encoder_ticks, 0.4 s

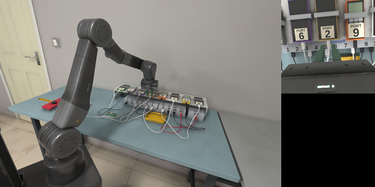R joints -17 34 75 9 50 -21, 646 141 123, 31 22 -92, 56 -83 0, 20. Torso joints 339. Base. Camera 44 -508 505, 57 72 -40, 80 -60 5
1852,2433,2904,2146,2614,1806,20,339,0,0,2048

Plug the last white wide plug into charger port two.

1838,2370,2971,2208,2631,1643,27,339,0,0,2048
